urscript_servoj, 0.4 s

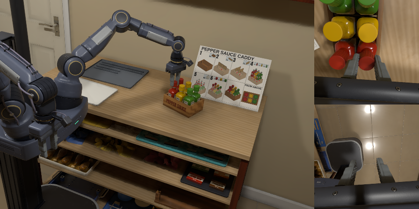R joints -49 1 -61 111 -20 66 -4, 350 -330 241, 0 0 -100, 0 -100 0, 40. L joints 55 41 37 65 -43 74 -41, 479 546 143, 1 0 -100, -41 -91 0, 29. Torso joints 583. Base. Camera 984 -1031 962, -30 81 -50, 92 39 7
servoj([-0.8536, 0.0220, -1.0619, 1.9344, -0.3545, 1.1480, -0.0673]) # right
rq_move(162) # right
servoj([0.9534, 0.7146, 0.6442, 1.1402, -0.7484, 1.2859, -0.7118]) # left
rq_move(187) # left
set_torso([0.583])
set_base([0.000, 0.000, 0.0000])

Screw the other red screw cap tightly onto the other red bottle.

servoj([-0.8533, 0.0226, -1.0621, 1.9348, -0.3543, 1.1470, -0.0674]) # right
servoj([1.0211, 0.7572, 0.7935, 1.1401, -0.8640, 1.3349, -1.5838]) # left
rq_move(255) # left
